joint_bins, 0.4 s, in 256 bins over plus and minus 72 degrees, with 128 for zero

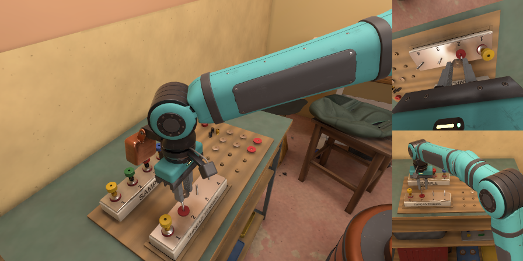R joints -15 18 90 0 72 32, 800 201 837, 0 0 -100, 28 96 0, 25. Camera 646 530 1279, 27 -76 -59, -95 -30 -4

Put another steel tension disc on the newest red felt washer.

128 128 128 128 127 128 0
